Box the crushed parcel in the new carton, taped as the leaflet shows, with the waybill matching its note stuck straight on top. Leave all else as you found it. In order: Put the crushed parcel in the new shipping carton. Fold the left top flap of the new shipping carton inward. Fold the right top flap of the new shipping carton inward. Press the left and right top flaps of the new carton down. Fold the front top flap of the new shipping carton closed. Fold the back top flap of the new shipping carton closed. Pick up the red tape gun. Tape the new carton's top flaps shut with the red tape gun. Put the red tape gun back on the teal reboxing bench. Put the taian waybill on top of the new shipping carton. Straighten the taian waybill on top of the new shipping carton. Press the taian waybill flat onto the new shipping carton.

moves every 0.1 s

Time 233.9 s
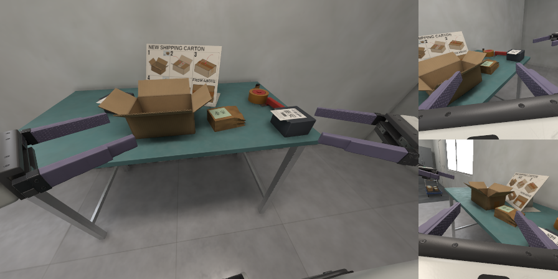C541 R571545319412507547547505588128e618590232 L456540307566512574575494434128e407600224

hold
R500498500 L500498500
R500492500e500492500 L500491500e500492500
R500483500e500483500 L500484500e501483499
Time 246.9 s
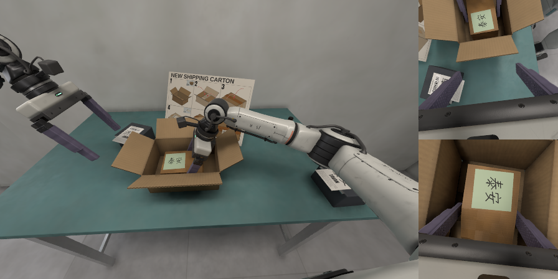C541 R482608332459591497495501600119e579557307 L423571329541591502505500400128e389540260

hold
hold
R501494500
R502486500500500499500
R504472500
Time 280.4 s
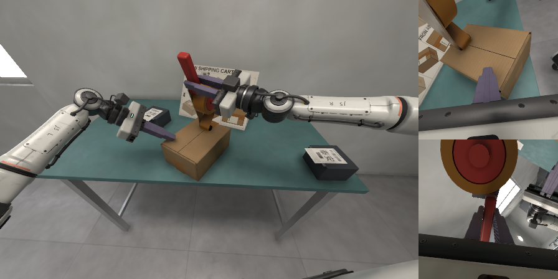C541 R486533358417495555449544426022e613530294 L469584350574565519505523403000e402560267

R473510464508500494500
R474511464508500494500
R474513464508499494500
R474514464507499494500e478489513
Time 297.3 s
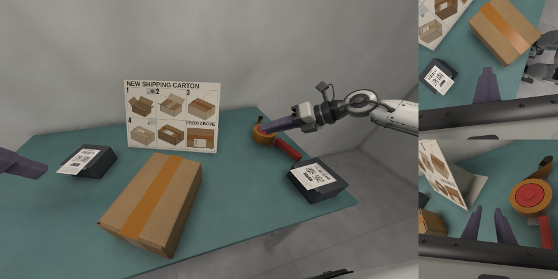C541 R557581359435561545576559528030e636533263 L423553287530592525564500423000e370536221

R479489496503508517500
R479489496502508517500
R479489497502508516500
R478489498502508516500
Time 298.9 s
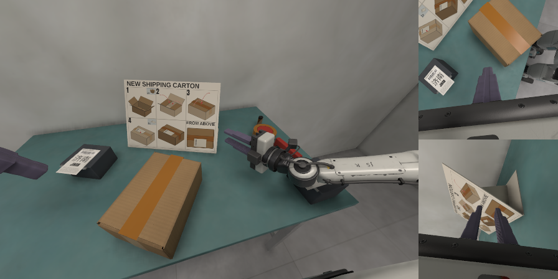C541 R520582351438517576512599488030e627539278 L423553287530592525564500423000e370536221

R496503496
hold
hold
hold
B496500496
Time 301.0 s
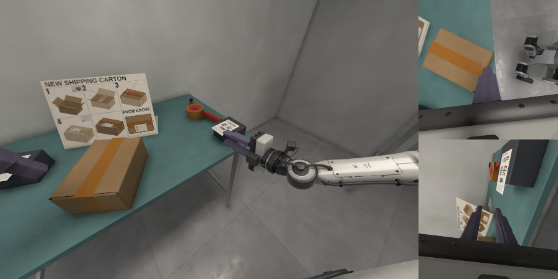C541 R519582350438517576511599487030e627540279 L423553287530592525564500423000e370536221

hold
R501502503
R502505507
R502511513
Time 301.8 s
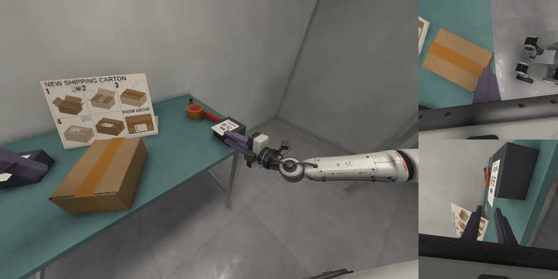C541 R522591361439517577511599487030e624543283 L423553287530592525564500423000e370536221

R502507509
R501503504
R501501501
hold
hold
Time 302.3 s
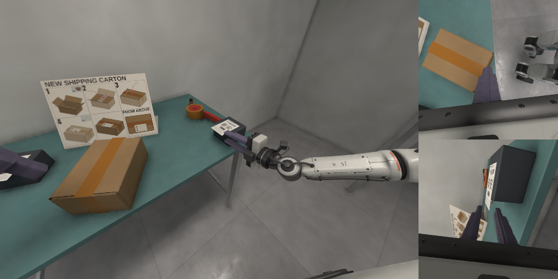C541 R522592363439517577511599487030e623544284 L423553287530592525564500423000e370536221

hold
hold
R500500501
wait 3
R496500504
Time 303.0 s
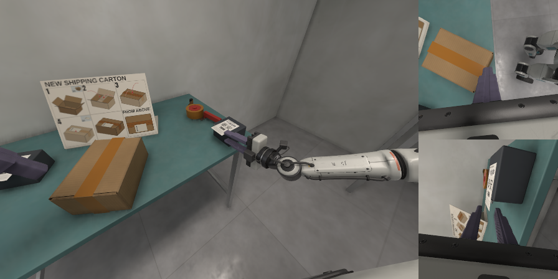C541 R522592363439517578511599487030e623544284 L423553287530592525564500423000e370536221

R493501508
R491502510
R490503512e488499513
R490503512
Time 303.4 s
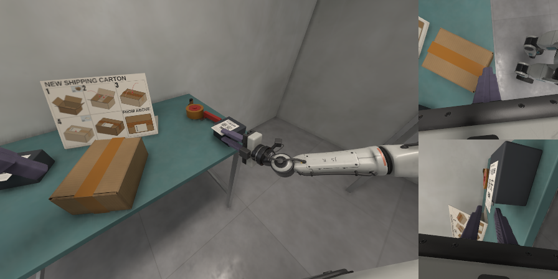C541 R518593367439517577511599487030e619544288 L423553287530592525564500423000e370536221

R491503513
R492503511
R493502508
R496501505
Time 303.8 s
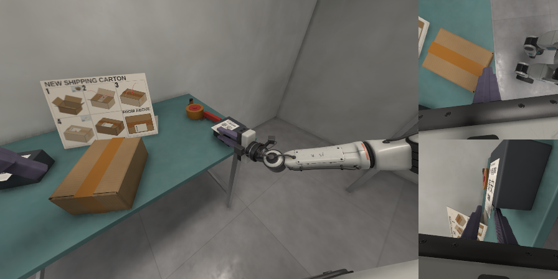C541 R515594372439517577510599487030e614545292 L423553287530592525564500423000e370536221

hold
hold
R500500500500500500470
hold
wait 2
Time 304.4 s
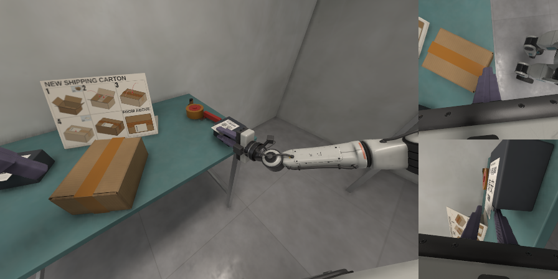C541 R514594373439517578510599487024e614545292 L423553287530592525564500423000e370536221

hold
hold
R500501499
R500499499
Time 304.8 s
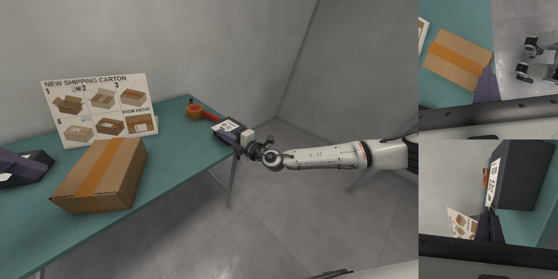C541 R514594373439516578510599487001e614545292 L423553287530592525564500423000e370536221

R500498499
R500496499
R500494499
R500490499
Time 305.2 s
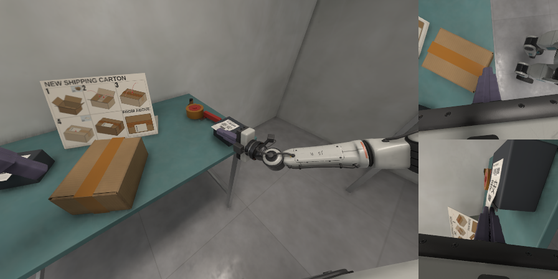C541 R514592373439517578510599487001e614544292 L423553287530592525564500423000e370536221

R500487499
R500481500
R498477500
R492477495500498500500
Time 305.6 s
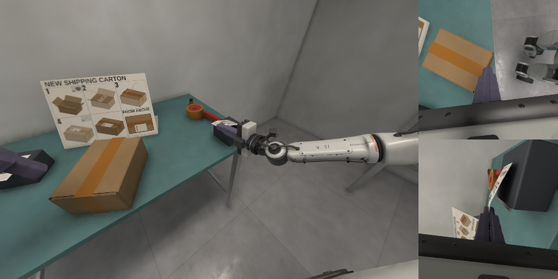C541 R514584372439517577511599487000e616540291 L423553287530592525564500423000e370536221

R485480490501495501500
R472487481501490502500e494496505
R460493474501487502500
R454496470501485503500
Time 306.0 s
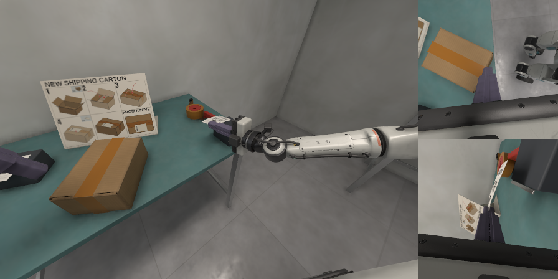C541 R502578365429515569510599489000e614538293 L423553287530592525564500423000e370536221

R453496468501484503500
R454496468501484503500e485509511
R454495468501484503500 L500500501
R454496468501484502500 L500502507500498500500
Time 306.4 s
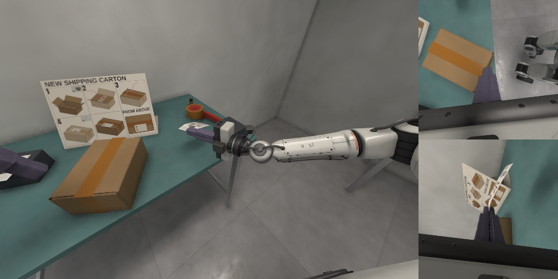C541 R481577350414511550508599493000e607543298 L423553288530592525564500423000e370536221

R455495468501484502500 L501504514500496500500
R455495468501484503500 L502507527500494500500
R457496468501485503500e476525507 L503511538499491501500
R463497472501487502500e478526504 L504511540499490501500
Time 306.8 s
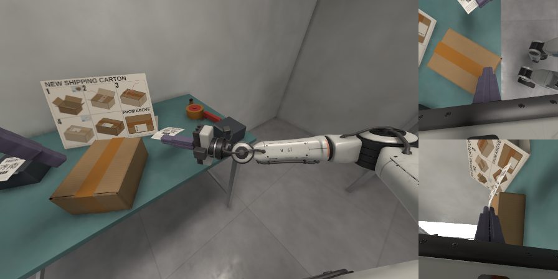C541 R462575336404507528506600496000e597552302 L424556299527593527571499430000e372538230

R469496476501489502500 L503509535500491501500
R472497479501490502500e479555487 L502509533500492501500
R469497478501489502500e470561481 L503510539500490501500
R463496472501487502500e459551484 L504513547500488501500
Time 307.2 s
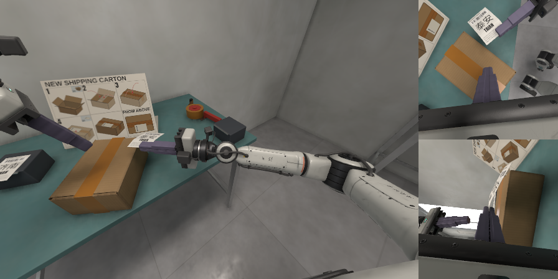C541 R447574326401504511504600498000e587573298 L425560315522593529580499440000e377539242

R461495471501486502500e456533490 L503514549500488501500
R463495472501487503500 L503513547500489501500
R472495478501490503500 L503509536501491500500
R482498486501494501500 L502506523501494500500
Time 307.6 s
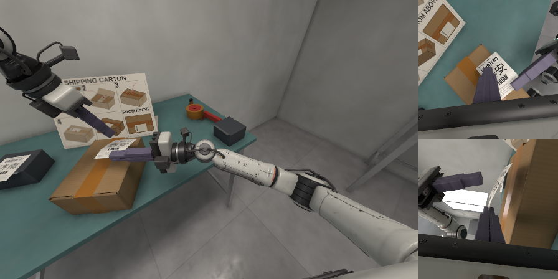C541 R432572314400500492500600500000e569584294 L427566334517594531589499454000e385539255

R491499493500497500500 L500502512501496501500
R497499497
hold
hold
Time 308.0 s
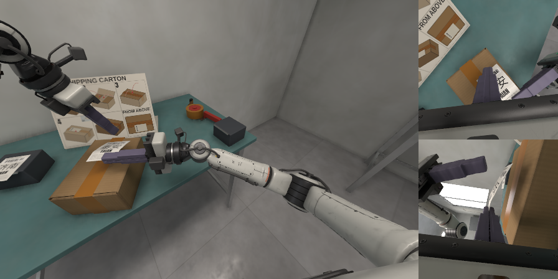C541 R430571312401500490500600500000e567584294 L427566337515594532590500457000e386539257

hold
L500501500
hold
L499501500
hold
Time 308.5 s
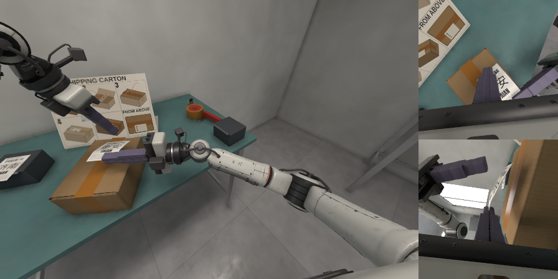C541 R430571313401500490500600500000e567584294 L426567337515594532590500457000e386539256

hold
R500504500
R501508500 L500501500
R500512500 L500506500
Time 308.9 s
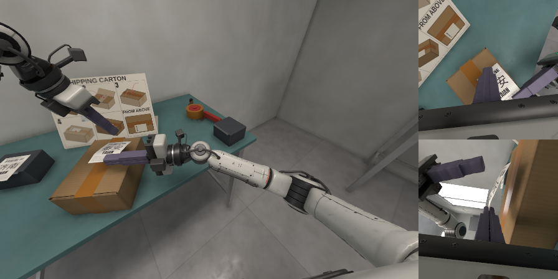C541 R430574313401500490500600500000e567585294 L426567337515594532590500457000e386539256

R500514500 L500513500
R500514500 L501522500500501499500
R500514500501500500500 L501528500
R500512500 L501529500
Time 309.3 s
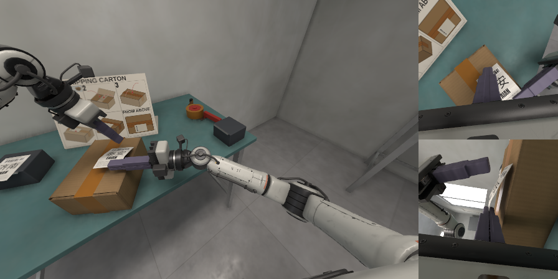C541 R430580313401500490500600501000e566589290 L427577337516594532590500456000e385543254

R500509500 L500526500
R501505500 L500519500
L500512500
R500500500 L500507500
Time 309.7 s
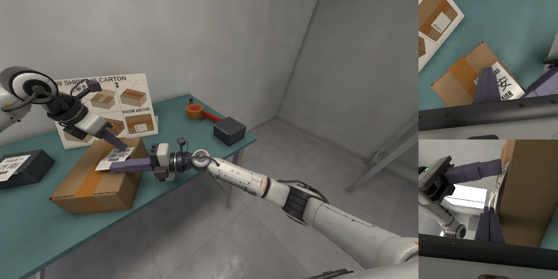C541 R430582313401500490500600501000e565590289 L427585337516593532590500456000e384547253

R500500500500500500514 L500506500
L500505500
hold
L500504500
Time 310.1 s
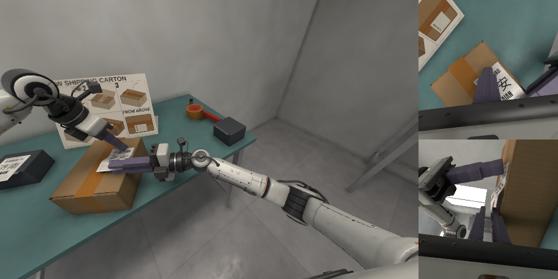C541 R430582313401500490500600501014e565590289 L427585337516593532590500456000e384548253

hold
hold
hold
R500500496
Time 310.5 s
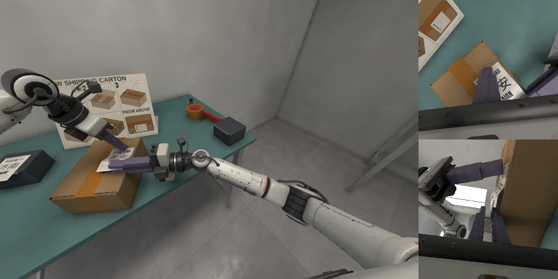C541 R430581313401500490500600501014e565590289 L427585337516593532590500456000e384548252

R501499490
R502498483
R502497480
R500498484500500497500
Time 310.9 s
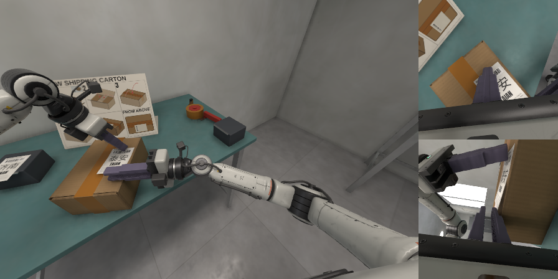C541 R431581305400501490501600500014e569590289 L427585337516593532590500456000e384548253

R499499489500499494500
R499501492501499490500
R499502493501500487500
R499502494501500486500e500443532
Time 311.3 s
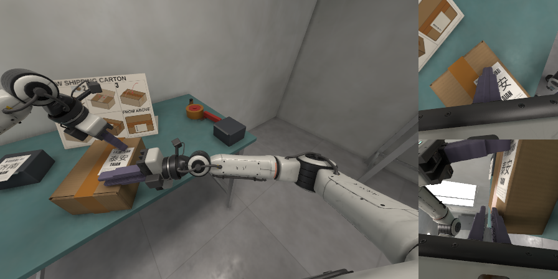C541 R430581301402517490516599503014e572573302 L427585337516593532590500456000e384548252

R500503495501500487500e495459520
R500503496501500490500e495478510
R499503498500500494500
R499505499499500497500
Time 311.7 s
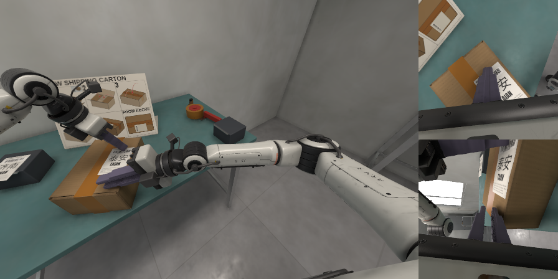C541 R430582300405529490529596504014e570561307 L427585337516593532590500456000e384548253

R500506500 L500504499
L501503494
R500505500500500499500 L501503488
L502503482
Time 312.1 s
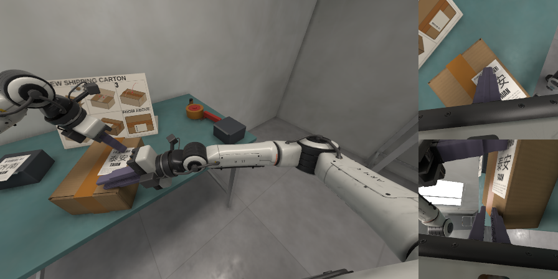C541 R430582300405529490528596504013e570562307 L427585334516593533590500457000e383548251

L502503478
L502503476
L502503476
L502503476
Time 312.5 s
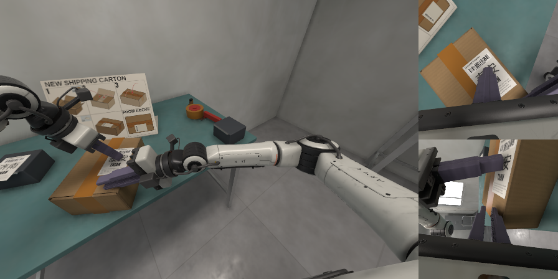C541 R430582299405529490528596504013e570562307 L428585325516593533590500456000e379548245

L503503476
L504503477
L506503479
L512503487
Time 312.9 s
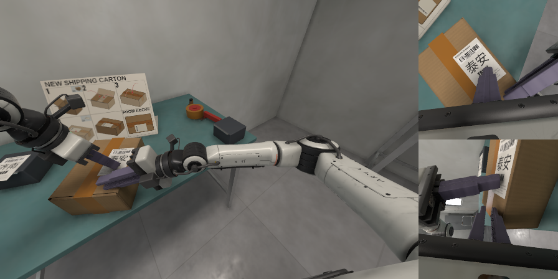C541 R430582299405529490528596503013e570562307 L430585317515593533590501457000e376548239

L518503497
L516502508
L508502518
L501503523
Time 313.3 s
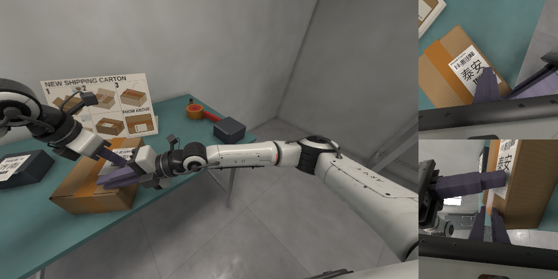C541 R430582300405529490528596504013e570562307 L434585321516594532590500456000e379549244

L499502523
L498503523
L498503524
L497502524
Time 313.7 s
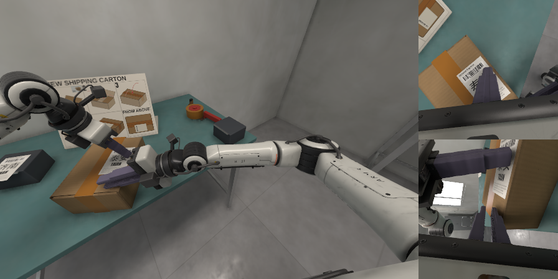C541 R430582300405528491528596504013e570562307 L434585330516594531590499456000e383548251

L496502524
L493500520
L489498516
L482497509
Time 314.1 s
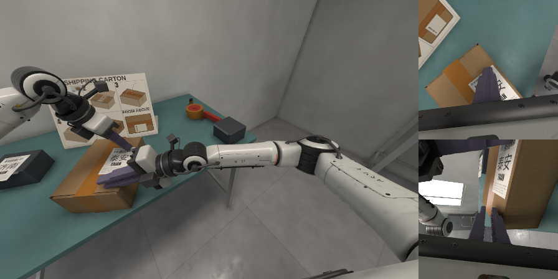C541 R430582300405528491528596504013e570562307 L430585338516594531590499456000e386548255

L477498501
L477501495
L481505492
L490504487
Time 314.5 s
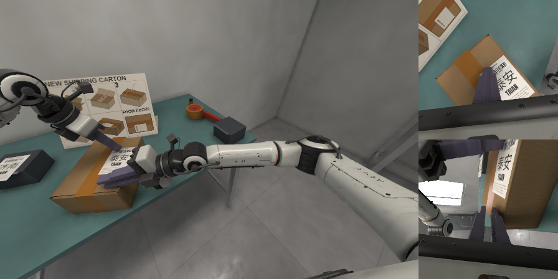C541 R430582300405528491528596504013e570562307 L421585336516593532590500456000e382548250

L496503480
L501503476
L503503476
L503503476
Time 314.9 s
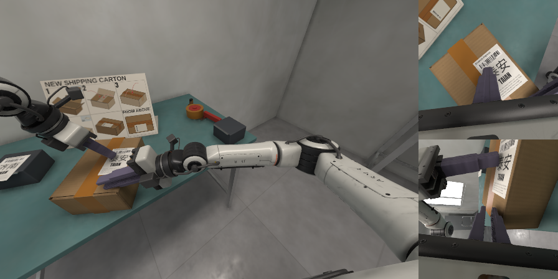C541 R430582300405528490528596504013e570562307 L421585327516593533590500456000e378548243

L503503476
L503503476
L503502477
L502499480
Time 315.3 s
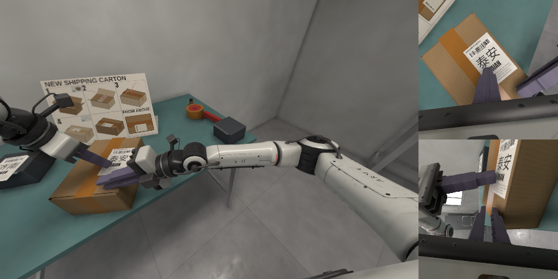C541 R430582299405528490528596503013e570562307 L422585317516593533590500456000e375548236

R500504502 L501494486
R502499502 L499479494
R505492502 L496466498499500500540
R512481503 L488461491499500500540
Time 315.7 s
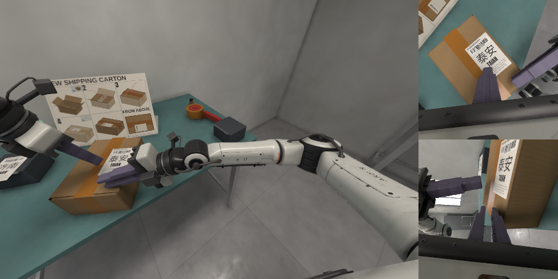C541 R432580300405529490529596503014e571561307 L421574314516593532590500456000e374545235

R520472503500500500536 L479462481500500500540
R532473504e532481500 L476465476500500500540
R541478506e541481496 L478470478500500500525
R542482507 L485479484
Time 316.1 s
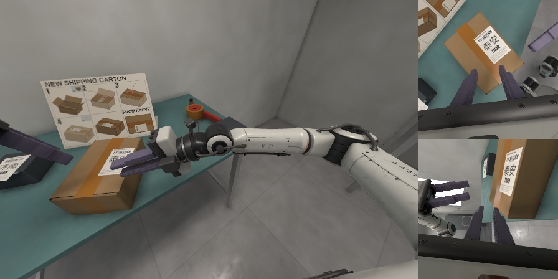C541 R447569302405530491529596503033e584554307 L411560305516593533590500457050e371539228

R537485505 L490488490
R526490503 L495495496499500500500
R516494502
R507497501
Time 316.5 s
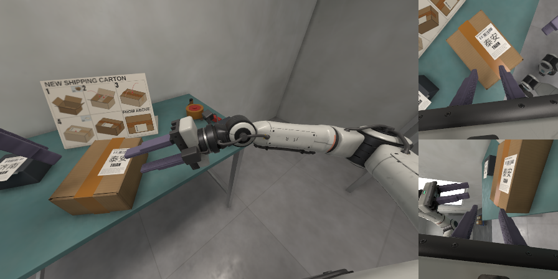C541 R457565304405530490529596503050e596552303 L410558303516593532590499456050e371537226

hold
L500500500
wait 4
L500499500
hold
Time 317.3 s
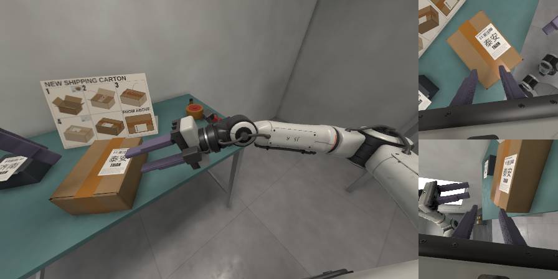C541 R457565304405529490529596503050e596552303 L410558303516593532590500457050e371537226

hold
hold
hold
hold
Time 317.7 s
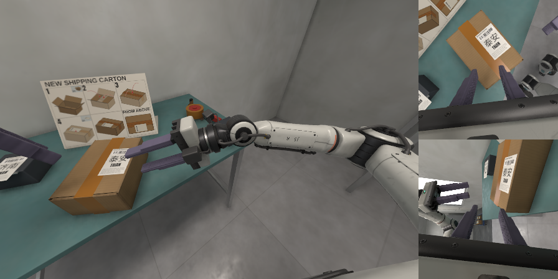C541 R457565304405529490529596503050e596552303 L410558303516593532590500457050e371537226

hold
hold
hold
